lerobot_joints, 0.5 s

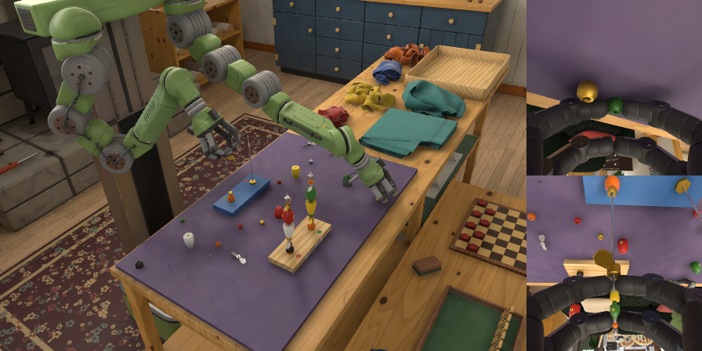R joints -37 -34 60 115 30 -135 -19, 424 -46 1007, 63 5 -78, -7 100 0, 2, tips 18 -9 129, 18 9 129, -18 10 131, -18 -9 130. L joints -4 54 7 18 -14 -60 -21, 802 245 824, 51 36 -78, -57 82 0, 9, tips 18 13 130, 18 -13 130, -18 -7 130, -18 7 130. Torso joints 670. Base. Camera 1180 -847 1679, -52 64 -57, 81 59 -7
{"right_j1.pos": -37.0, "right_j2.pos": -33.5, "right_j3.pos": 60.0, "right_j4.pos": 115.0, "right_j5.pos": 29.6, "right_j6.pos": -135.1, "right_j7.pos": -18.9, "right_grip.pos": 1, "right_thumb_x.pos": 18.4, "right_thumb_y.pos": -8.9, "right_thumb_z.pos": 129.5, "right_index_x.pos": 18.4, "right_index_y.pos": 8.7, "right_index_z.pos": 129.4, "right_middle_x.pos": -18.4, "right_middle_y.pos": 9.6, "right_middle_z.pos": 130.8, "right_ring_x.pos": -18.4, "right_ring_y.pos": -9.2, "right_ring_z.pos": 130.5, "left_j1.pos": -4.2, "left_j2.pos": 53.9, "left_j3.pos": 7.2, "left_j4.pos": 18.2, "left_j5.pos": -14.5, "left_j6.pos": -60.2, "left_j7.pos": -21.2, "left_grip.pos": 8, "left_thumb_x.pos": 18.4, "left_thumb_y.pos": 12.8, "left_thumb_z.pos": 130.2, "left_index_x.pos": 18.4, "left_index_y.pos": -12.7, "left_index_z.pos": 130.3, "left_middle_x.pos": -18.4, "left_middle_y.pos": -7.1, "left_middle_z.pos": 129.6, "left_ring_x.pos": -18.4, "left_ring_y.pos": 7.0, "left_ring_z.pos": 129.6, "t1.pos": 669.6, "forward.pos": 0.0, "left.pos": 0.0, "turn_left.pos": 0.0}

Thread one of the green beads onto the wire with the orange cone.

{"right_j1.pos": -36.9, "right_j2.pos": -33.5, "right_j3.pos": 54.1, "right_j4.pos": 116.5, "right_j5.pos": 25.4, "right_j6.pos": -128.1, "right_j7.pos": -22.1, "right_grip.pos": 4, "right_thumb_x.pos": 18.8, "right_thumb_y.pos": -11.0, "right_thumb_z.pos": 132.4, "right_index_x.pos": 18.4, "right_index_y.pos": 10.7, "right_index_z.pos": 131.9, "right_middle_x.pos": -18.4, "right_middle_y.pos": 9.7, "right_middle_z.pos": 130.7, "right_ring_x.pos": -18.4, "right_ring_y.pos": -9.2, "right_ring_z.pos": 130.4, "left_j1.pos": -4.2, "left_j2.pos": 54.6, "left_j3.pos": 6.2, "left_j4.pos": 18.0, "left_j5.pos": -14.9, "left_j6.pos": -59.6, "left_j7.pos": -21.0, "left_grip.pos": 0, "left_thumb_x.pos": 18.4, "left_thumb_y.pos": 11.9, "left_thumb_z.pos": 130.1, "left_index_x.pos": 18.4, "left_index_y.pos": -9.8, "left_index_z.pos": 129.5, "left_middle_x.pos": -18.4, "left_middle_y.pos": -6.4, "left_middle_z.pos": 129.1, "left_ring_x.pos": -18.4, "left_ring_y.pos": 6.2, "left_ring_z.pos": 129.1, "t1.pos": 669.0, "forward.pos": 0.1, "left.pos": -0.1, "turn_left.pos": 0.0}
